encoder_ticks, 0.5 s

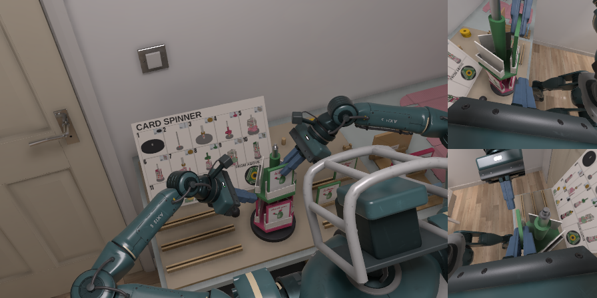R joints 103 37 -83 107 -58 59 -26, 405 18 308, -4 71 -71, 100 6 0, 6. L joints 104 69 -94 122 -46 54 -47, 376 119 266, 1 -79 -61, -100 0 -2, 0. Torso joints 360. Base. Camera -299 335 1202, 67 -15 -73, -29 -96 -6
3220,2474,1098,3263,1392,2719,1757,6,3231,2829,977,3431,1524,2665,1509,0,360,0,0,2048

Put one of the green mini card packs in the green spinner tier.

3211,2479,1093,3274,1382,2709,1757,4,3231,2829,977,3431,1524,2665,1509,0,360,0,0,2048
